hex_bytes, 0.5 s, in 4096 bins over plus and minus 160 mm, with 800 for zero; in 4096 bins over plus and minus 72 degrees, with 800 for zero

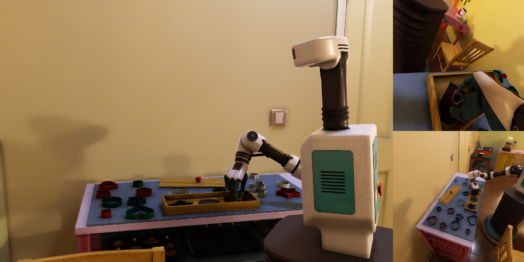R 170 495 1433, 0 100 0, -52 0 -85, 26, tips 14 18 124, 15 74 126, 7 44 66, -10 42 59, -22 40 54. Base. Camera 532, 0 16 99, 100 0 0

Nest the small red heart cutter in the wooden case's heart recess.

7E47C065A8047F68399EC7FF7868027FE88A8028007F98428027F08278037ED822800800800
